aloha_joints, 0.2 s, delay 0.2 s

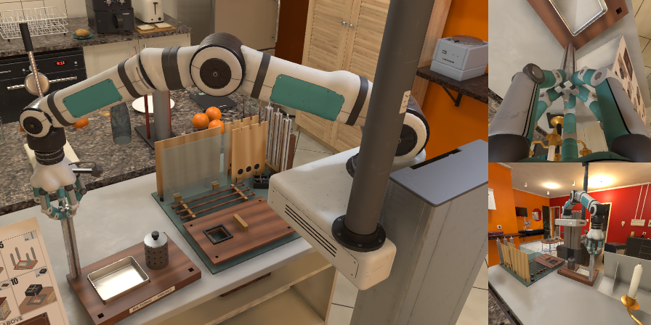R joints -52 68 49 0 64 -44, 509 567 248, 0 -1 -100, -10 100 -1, 17, tips 0 -21 147, 16 -6 146, 8 12 145, -8 12 145, -17 -6 146. Torso joints 985. Base. Camera -428 679 935, 70 -47 -53, -53 -84 5
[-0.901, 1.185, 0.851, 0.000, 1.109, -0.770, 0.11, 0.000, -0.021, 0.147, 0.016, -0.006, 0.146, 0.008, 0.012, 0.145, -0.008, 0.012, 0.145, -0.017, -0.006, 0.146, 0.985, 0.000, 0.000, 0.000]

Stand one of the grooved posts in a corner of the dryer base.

[-0.915, 1.233, 0.776, -0.026, 1.154, -0.744, 0.01, 0.000, 0.006, 0.129, -0.011, -0.004, 0.128, 0.009, -0.008, 0.135, -0.009, -0.006, 0.137, 0.011, -0.006, 0.128, 0.985, 0.000, 0.000, 0.000]
